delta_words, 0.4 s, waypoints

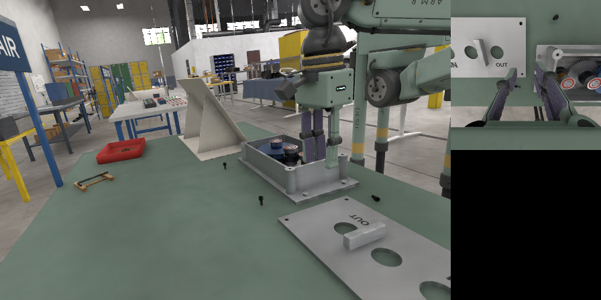R 158 169 433, 0 100 0, -33 0 94, 34. Base. Camera 1139, -4 30 95, 99 12 0

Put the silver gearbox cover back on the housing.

R right 16 down 8 near 99 tipaway 0 B500500500
